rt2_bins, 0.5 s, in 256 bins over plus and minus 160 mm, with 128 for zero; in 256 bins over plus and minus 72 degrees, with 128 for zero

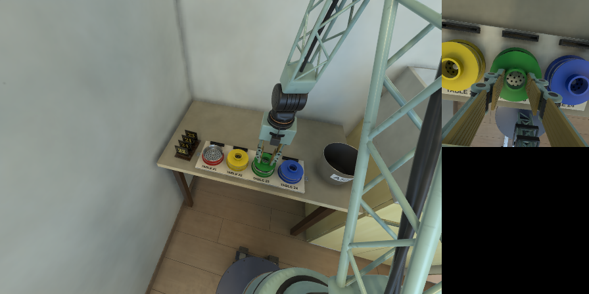R 547 146 92, 0 0 -100, 0 -100 0, 43. Base. Camera 53 230 758, 60 16 -79, 26 -97 0

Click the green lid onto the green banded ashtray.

0 128 128 110 128 128 128 201 128 128 128
